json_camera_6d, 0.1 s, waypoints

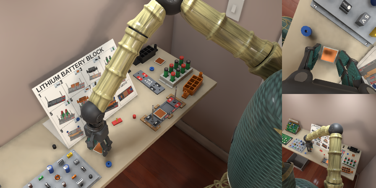R -172 219 1272, 1 67 75, -88 -35 32, 59. Camera 1964, 0 -67 -75
{"arm": {"position": [-0.172, 0.219, 1.272], "rotation": [-0.469, 0.660, -0.586, -0.883, -0.347, 0.316], "gripper": 0.059}}

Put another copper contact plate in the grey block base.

{"arm": {"position": [-0.172, 0.218, 1.271], "rotation": [-0.477, 0.657, -0.584, -0.879, -0.353, 0.320], "gripper": 0.032}}
